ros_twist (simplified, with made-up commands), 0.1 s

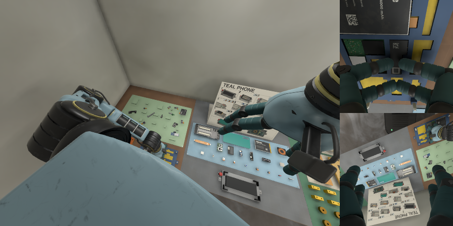R 280 -55 488, 0 0 -100, 0 100 0, 112, tips 19 -66 131, 19 66 131, -19 66 131, -19 -66 131. L 203 181 1, 2 -14 -99, 94 34 -3, 6, tips 19 10 109, 19 -11 110, -19 -6 107, -19 6 107. Base. Camera 109 43 718, 43 32 -84, 60 -80 0

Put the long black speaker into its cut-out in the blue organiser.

right_twist: {linear: {x: 0.000, y: 0.000, z: 0.000}, angular: {x: 0.00, y: 0.00, z: 0.00}}
right_gripper: {position: 0.112}
right_thumb: {thumb_x: 0.000, thumb_y: 0.000, thumb_z: 0.000}
right_index: {index_x: 0.000, index_y: 0.000, index_z: 0.000}
right_middle: {middle_x: 0.000, middle_y: 0.000, middle_z: 0.000}
right_ring: {ring_x: 0.000, ring_y: 0.000, ring_z: 0.000}
left_twist: {linear: {x: 0.000, y: 0.000, z: 0.000}, angular: {x: 0.00, y: 0.00, z: 0.00}}
left_gripper: {position: 0.000}
left_thumb: {thumb_x: 0.000, thumb_y: 0.024, thumb_z: 0.014}
left_index: {index_x: 0.000, index_y: -0.041, index_z: 0.032}
left_middle: {middle_x: 0.000, middle_y: -0.021, middle_z: 0.014}
left_ring: {ring_x: 0.000, ring_y: 0.021, ring_z: 0.014}
cmd_vel: {linear: {x: 0.000, y: 0.000}, angular: {z: 0.00}}
